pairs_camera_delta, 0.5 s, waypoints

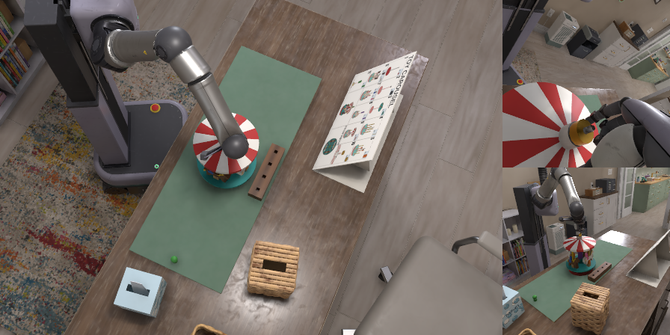R -72 -83 1532, -4 35 93, -12 -93 35, 48, tips 13 -2 105, 13 80 105, 5 36 62, -8 33 55. Base. Camera 1671, 4 -35 -93

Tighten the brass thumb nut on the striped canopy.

position x=-1 y=-24 z=-12 rotation rx=+1.1 ry=-9.7 rz=-26.0 grip=+1 thumb thumb_x=+0 thumb_y=+0 thumb_z=+0 index index_x=+0 index_y=+0 index_z=+0 middle middle_x=+0 middle_y=+0 middle_z=+0 ring ring_x=+0 ring_y=+0 ring_z=+0 | base forward=+0 left=+0 turn_left=+0.0
